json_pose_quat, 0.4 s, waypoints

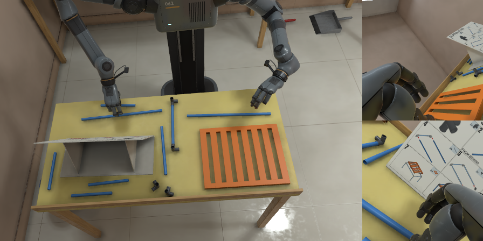R 391 -358 845, 0 1 -100, 100 1 0, 29, tips 17 24 124, 26 70 125, 6 70 125, -13 40 66. L 497 264 930, 45 -45 -77, -55 54 -64, 32, tips 17 -22 124, 26 -71 125, 6 -70 125, -13 -40 67. Base. Camera 1200 -51 2051, -51 -1 -86, 8 99 -6
{"right": {"position": [0.391, -0.358, 0.845], "rotation": [0.004, -0.705, -0.710, -0.006], "gripper": 0.029, "thumb": [0.017, 0.024, 0.124], "index": [0.026, 0.070, 0.125], "middle": [0.006, 0.070, 0.125], "ring": [-0.013, 0.040, 0.066]}, "left": {"position": [0.497, 0.264, 0.930], "rotation": [0.129, -0.363, 0.868, -0.314], "gripper": 0.032, "thumb": [0.017, -0.022, 0.124], "index": [0.026, -0.071, 0.125], "middle": [0.006, -0.070, 0.125], "ring": [-0.013, -0.040, 0.067]}, "base": [0.000, 0.000, 0.000]}

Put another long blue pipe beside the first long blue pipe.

{"right": {"position": [0.393, -0.359, 0.793], "rotation": [0.004, -0.701, -0.713, -0.006], "middle": [0.006, 0.071, 0.125], "ring": [-0.013, 0.040, 0.067]}, "left": {"position": [0.497, 0.265, 0.930]}}
